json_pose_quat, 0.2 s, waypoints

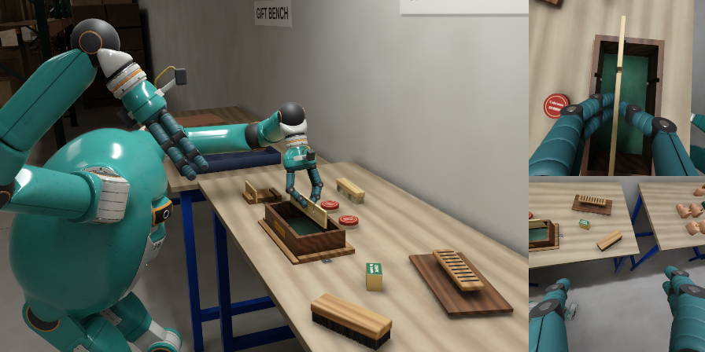R 351 -492 360, 57 1 -82, 22 -97 14, 126, tips 0 -75 146, 12 74 147, -12 74 147. L 549 -5 100, 16 -33 -93, -92 -39 -2, 0, tips 0 9 145, 12 -8 146, -12 -8 146. Base. Camera 518 -1307 594, -6 95 -31, 100 5 -4
{"right": {"position": [0.351, -0.492, 0.360], "rotation": [0.033, 0.945, 0.128, 0.300], "gripper": 0.126, "thumb": [0.000, -0.075, 0.146], "index": [0.012, 0.074, 0.147], "middle": [-0.012, 0.074, 0.147]}, "left": {"position": [0.549, -0.005, 0.100], "rotation": [0.097, 0.819, -0.542, 0.161], "gripper": 0.000, "thumb": [0.000, 0.009, 0.145], "index": [0.012, -0.008, 0.146], "middle": [-0.012, -0.008, 0.146]}, "base": [0.000, 0.000, 0.000]}

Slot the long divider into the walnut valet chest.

{"left": {"position": [0.546, -0.006, 0.098], "rotation": [0.097, 0.819, -0.542, 0.165], "thumb": [0.000, -0.016, 0.130], "index": [0.012, 0.015, 0.134], "middle": [-0.012, 0.015, 0.134]}}
